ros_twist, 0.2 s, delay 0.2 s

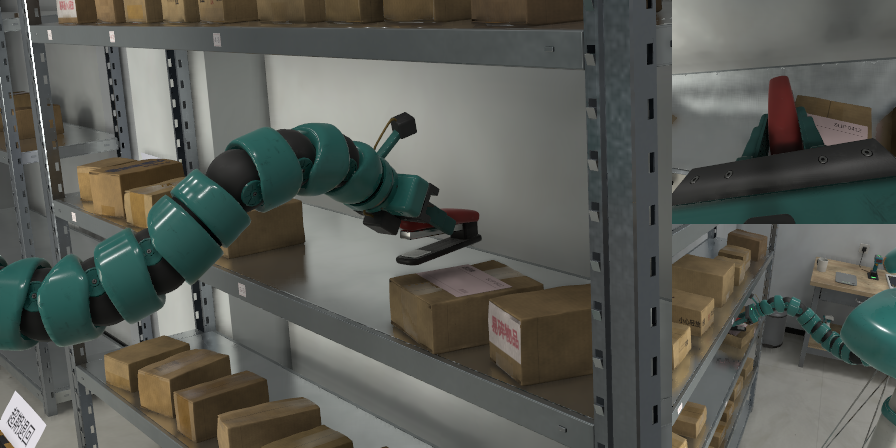R 714 298 134, 43 72 -54, 86 -51 0, 35. Camera 934 -1114 469, -23 95 -22, 97 22 -8

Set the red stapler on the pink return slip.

twist: {linear: {x: 0.063, y: -0.070, z: -0.030}, angular: {x: 0.01, y: 0.00, z: 0.02}}
gripper: {position: 0.026}
